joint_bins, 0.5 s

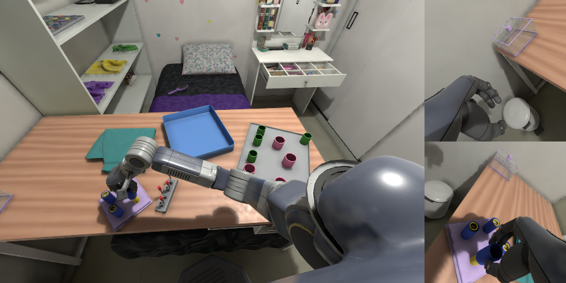R joints -2 42 -48 83 36 -74 -5, 467 120 107, -1 0 -100, 50 86 0, 24, tips 15 27 124, 24 67 126, 7 66 125, -10 43 56, -22 42 51. L joints 85 26 -43 118 10 -100 19, 342 495 166, 0 0 -100, -61 -80 0, 29, tips 14 -25 124, 24 -69 125, 6 -69 125, -10 -40 66, -21 -39 60. Torso joints 656. Base. Head -26 49. Camera 103 -33 665, 59 -29 -75, -44 -90 0

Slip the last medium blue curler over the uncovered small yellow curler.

136 112 121 117 127 154 116 25 128 125 129 129 129 128 127 129 129 128 128 128 128 128 128 128 128 128 128 128 128 128 77 128 128 128 128 128 128 128 128 128 128 128 128 128 128 128 128 128 128 128 128 128
